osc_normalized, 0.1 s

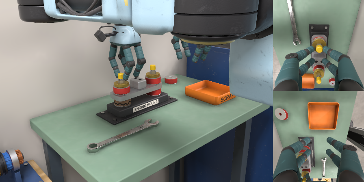R 421 -153 148, 0 0 -100, -100 0 0, 41, tips 19 -28 131, 19 29 131, -19 29 131, -19 -29 131. L 491 38 121, 0 0 -100, 100 0 0, 19, tips 19 18 131, 19 -18 131, -19 -18 131, -19 18 131. Base. Camera -119 495 346, 73 -59 -35, -64 -77 -4

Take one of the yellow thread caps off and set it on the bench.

[0.000, 0.000, 0.000, 0.000, 0.000, 0.000, 0.27, 0.000, 0.000, 0.000, 0.000, 0.000, 0.000, 0.000, 0.000, 0.000, 0.000, 0.000, 0.000, 0.000, 0.000, 0.000, 0.000, 0.000, 0.000, 0.76, 0.000, 0.019, -0.005, 0.000, 0.009, 0.000, 0.000, 0.009, 0.000, 0.000, -0.009, 0.000, 0.000, 0.000, 0.000]
